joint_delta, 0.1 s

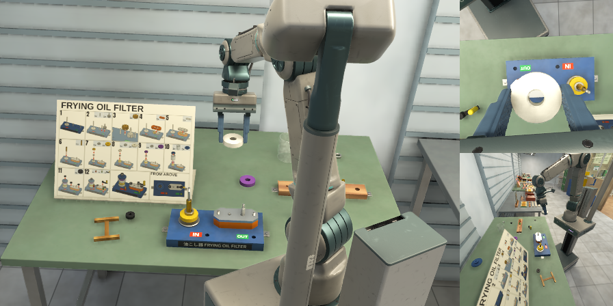R joints -20 12 -25 107 11 78 16, 441 11 352, -25 12 -96, 44 90 0, 53. Torso joints 600. Base. Camera -595 583 1060, 74 -40 -54, -45 -89 4

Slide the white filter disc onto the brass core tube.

R500498500502499499500497 B550498444
